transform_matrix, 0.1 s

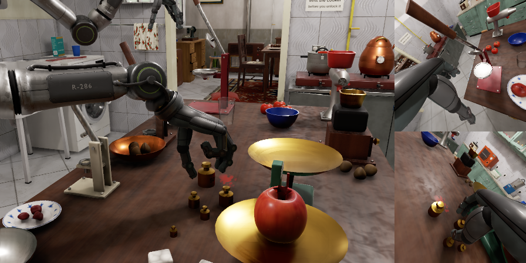R 511 -560 80, 9 -8 -99, 99 -7 10, 48, tips 18 23 148, 28 88 149, 7 89 149, -12 48 79, -26 46 71. L 729 265 367, 0 0 -100, -100 0 0, 114, tips 18 13 147, 25 -124 148, 5 -124 149, -15 -125 145, -33 -123 122. Camera 191 -1195 403, 40 86 -32, 90 -43 -1
right matrix: 0.074 0.993 0.094 0.511 0.995 -0.067 -0.075 -0.560 -0.068 0.099 -0.993 0.080; gripper: 0.048; thumb: 0.018 0.023 0.148; index: 0.028 0.088 0.149; middle: 0.007 0.089 0.149; ring: -0.012 0.048 0.079; little: -0.026 0.046 0.071
left matrix: 0.000 -1.000 -0.002 0.729 -1.000 0.000 0.002 0.265 -0.002 0.002 -1.000 0.367; gripper: 0.114; thumb: 0.018 0.013 0.147; index: 0.025 -0.124 0.148; middle: 0.005 -0.124 0.149; ring: -0.015 -0.125 0.145; little: -0.033 -0.123 0.122

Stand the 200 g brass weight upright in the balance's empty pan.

right matrix: 0.015 0.986 0.164 0.522 0.993 0.004 -0.120 -0.574 -0.119 0.164 -0.979 0.076; index: 0.028 0.089 0.149; little: -0.025 0.047 0.071
left matrix: 0.000 -1.000 -0.001 0.729 -1.000 0.000 0.001 0.265 -0.001 0.001 -1.000 0.367
